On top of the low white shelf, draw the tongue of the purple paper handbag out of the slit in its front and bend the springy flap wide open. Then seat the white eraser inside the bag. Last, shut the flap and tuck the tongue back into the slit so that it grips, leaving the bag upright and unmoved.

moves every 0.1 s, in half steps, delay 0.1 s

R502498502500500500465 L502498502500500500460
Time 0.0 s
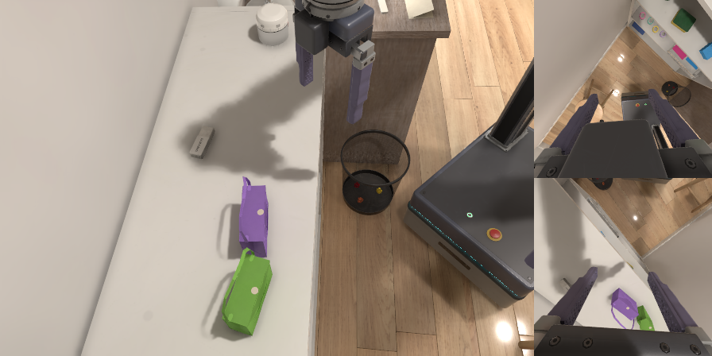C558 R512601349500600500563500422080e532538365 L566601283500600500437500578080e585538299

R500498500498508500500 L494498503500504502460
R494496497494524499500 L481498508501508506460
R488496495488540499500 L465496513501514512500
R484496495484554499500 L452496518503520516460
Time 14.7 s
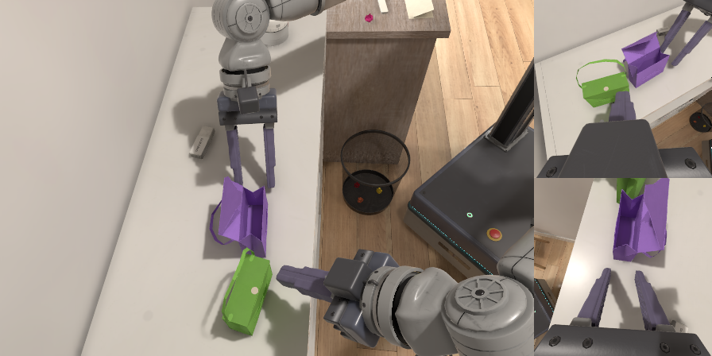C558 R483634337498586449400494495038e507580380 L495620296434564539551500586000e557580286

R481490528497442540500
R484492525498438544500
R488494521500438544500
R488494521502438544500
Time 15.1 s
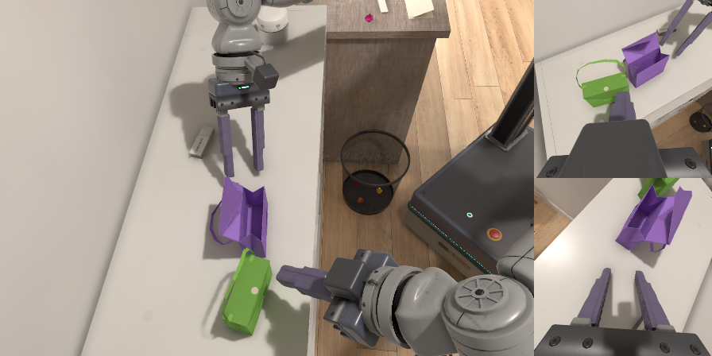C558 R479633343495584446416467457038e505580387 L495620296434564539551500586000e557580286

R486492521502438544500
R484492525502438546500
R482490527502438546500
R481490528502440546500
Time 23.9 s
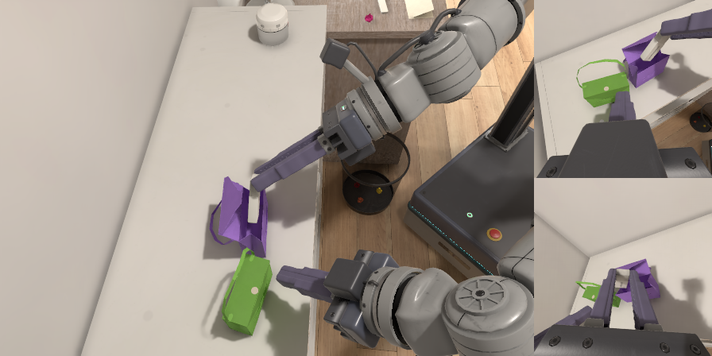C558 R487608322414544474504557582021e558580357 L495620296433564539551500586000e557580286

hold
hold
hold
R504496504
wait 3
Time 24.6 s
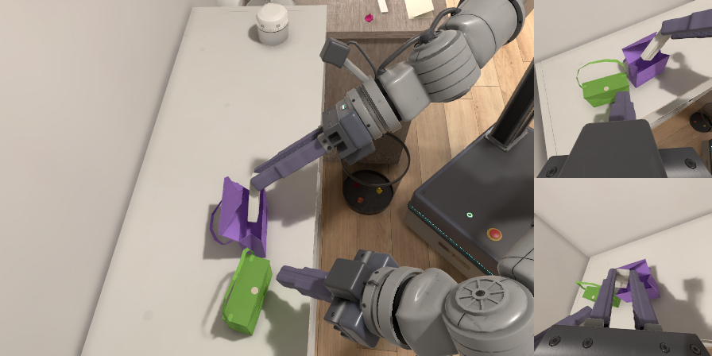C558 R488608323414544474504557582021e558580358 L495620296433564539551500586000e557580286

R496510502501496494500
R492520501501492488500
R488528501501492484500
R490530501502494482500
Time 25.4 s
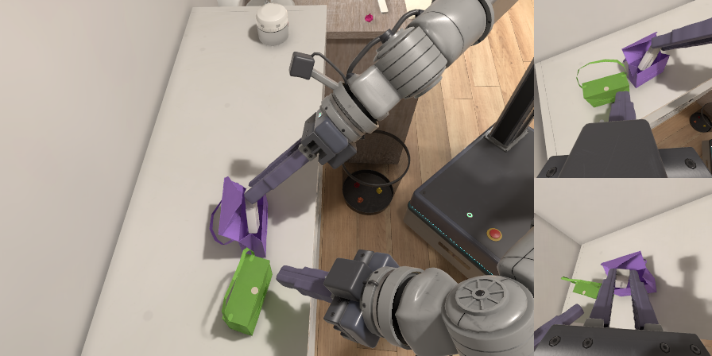C558 R485616322424558470509555583021e550580359 L495620296433564539551500586000e557580286

R496516498499494486500
R494516497499494486500
R494512495499492488500
R496508498499492490500
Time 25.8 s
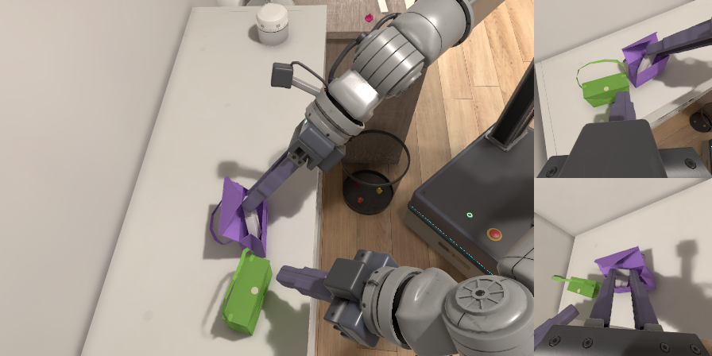C558 R483621321431565467512555583021e545580359 L495620296433564539551500586000e557580286

R498504500
hold
hold
hold
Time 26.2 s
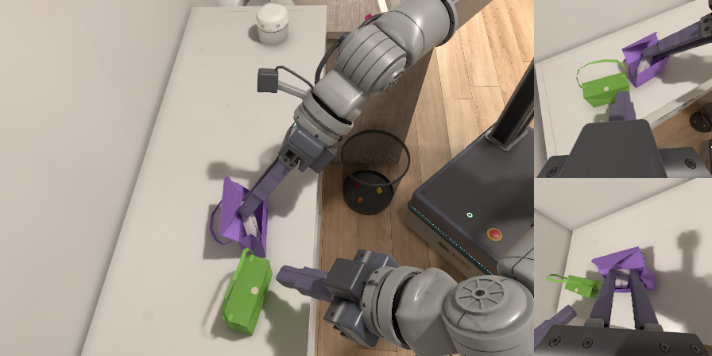C558 R482622321435568465512555583021e541580360 L495620296433564539551500586000e557580286

R504496500500500500510
R502496500500500500507
R502496502
hold
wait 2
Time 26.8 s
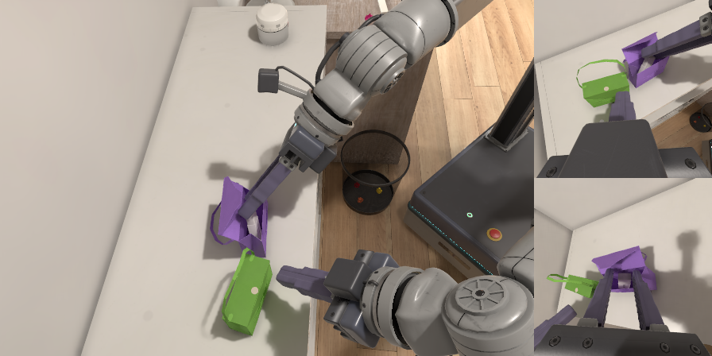C558 R482622321435568465512555583028e541580360 L495620296433564539551500586000e557580286

hold
hold
R506492503498500502500
R512488505498500504500
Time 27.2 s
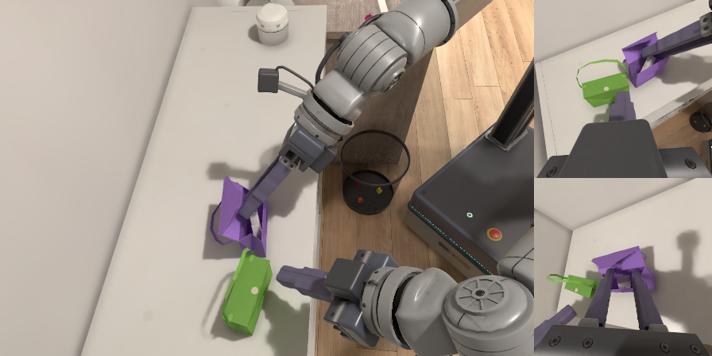C558 R482622321435567465512555583028e541580360 L495620296433564539551500586000e557580286

R518484506497500508500
R518480506495500508500
R517480508495500508500
R515482507495500508500
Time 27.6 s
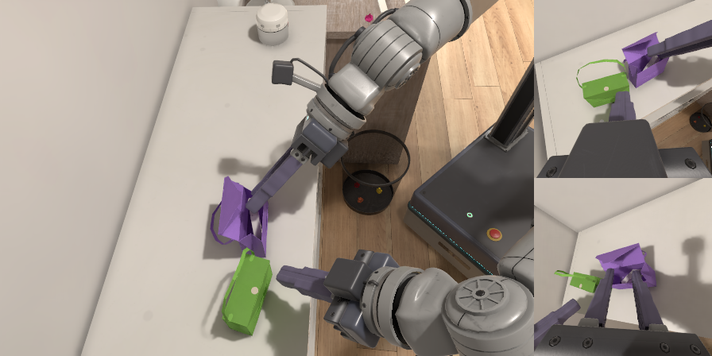C558 R485620322432563463509558581028e546580362 L495620296433564539551500586000e557580286

R512486505497500506500
R508490503
hold
R502496502
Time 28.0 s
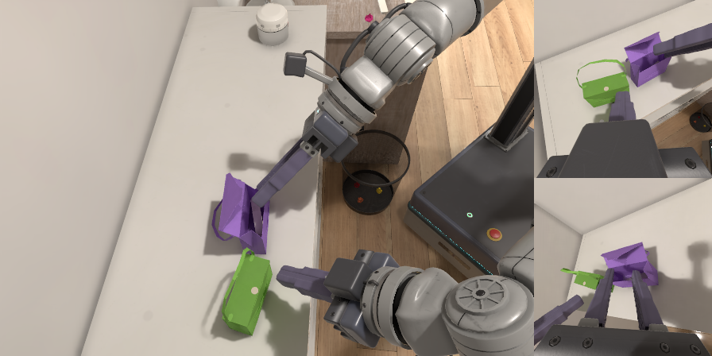C558 R487618322430560462507559580028e549580364 L495620296433564539551500586000e557580286

hold
R502496502498500498514
R503498506489506493500
R503498510479512486500
R507500517466520477500
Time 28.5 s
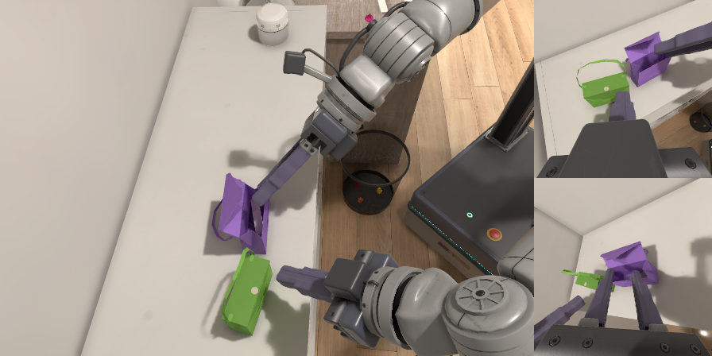C558 R487618323431561460511563577029e549580364 L495620296433564539551500586000e557580286

R508500521455526468500
R510502525451530464500
R506504523451532460500
R506508521453534458500
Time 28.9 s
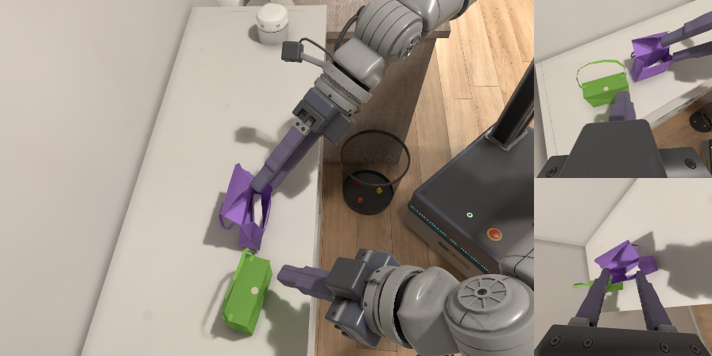C558 R489618327436561453539578549041e548580371 L495620296433564539551500586000e557580286

R506506519456534456500
R504506518456536456500 L502498504
R504504518458536454500 L501496506500498500500
R505504516458536452500 L501494508502496500500
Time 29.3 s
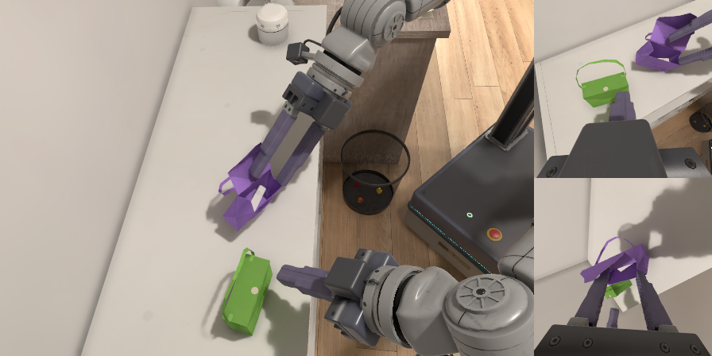C558 R490620331443564448570571511042e545580378 L495620296433564539551500586000e557580286

R505504514460536454500 L501492508502494502500
R507506513464538453500 L501492512502494502500
R505506512464540453500 L503492514502494502500
R503504510466540451500 L501492514500492502500
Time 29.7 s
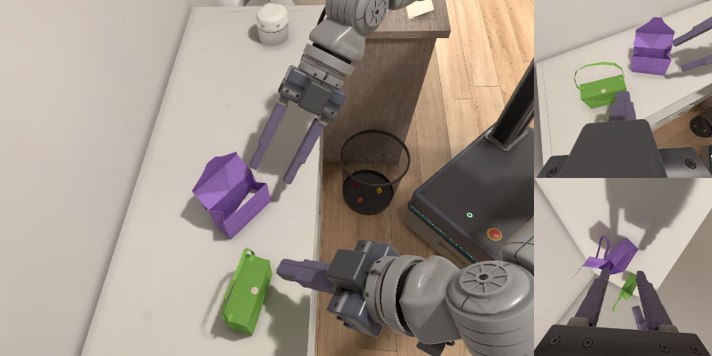C558 R490622334451567444587541473042e542580383 L495619298431562537547500588000e558580289

R503506508468540451500 L501490514500490504500
R505506508470542449500 L502490518502490504500
R503506508472544451500 L502490518502490502500
R503508506474544452500 L501490516502490502500
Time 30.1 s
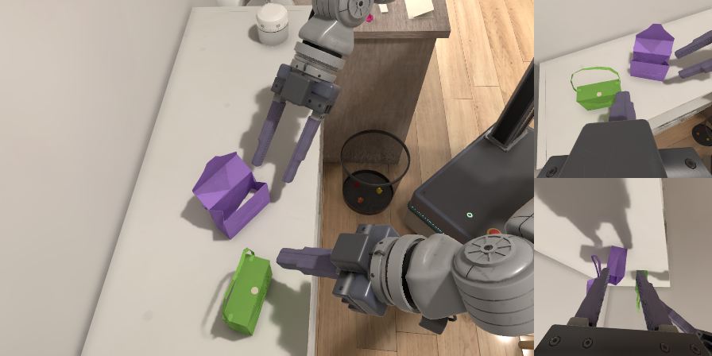C558 R491623336458569441581500442042e538580386 L495618301428560533541500591000e561580294

R504510504476544450500 L501490516502490504500
R504510504478546450500 L502490518502490504500
R503510506480548450500 L502490518502490504500
R503510506480550450500 L502490518500490504500
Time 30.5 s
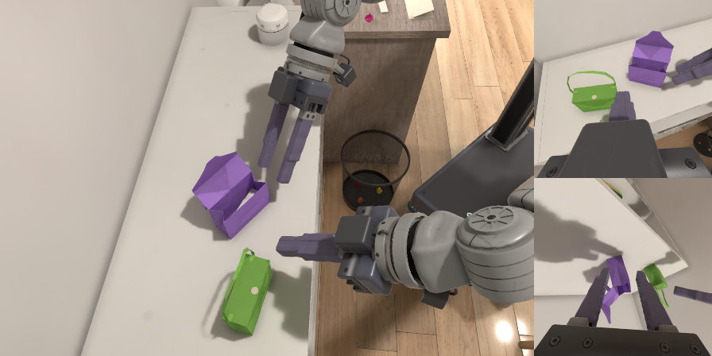C558 R491626336464573442552464423042e535580386 L495617304424558528535500594000e563580300

R502508504482550450500 L500490518500490504500
R502508504482548450500 L500490518502490504500
R502508504484550450500 L503490516502490504500
R500508504486550453500 L503490516502490504500
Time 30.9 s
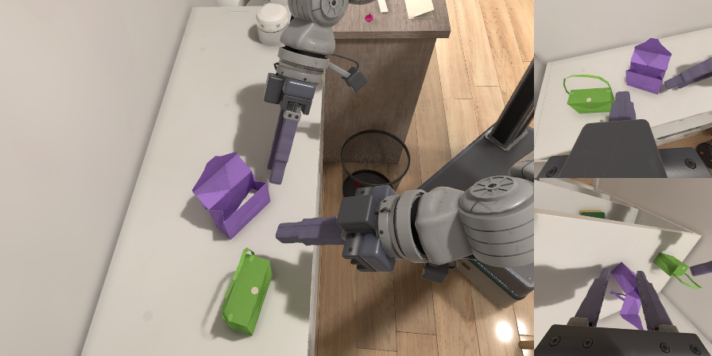C558 R491628337471577443505442419042e531580386 L495615308420556523528500596000e565580306

R500506504486552451500 L503490516502492504500
R498506504488552451500 L501490516500492504500
R496506502488552451500 L501492514500492502500
R494506499490550453500 L501492514500492502500
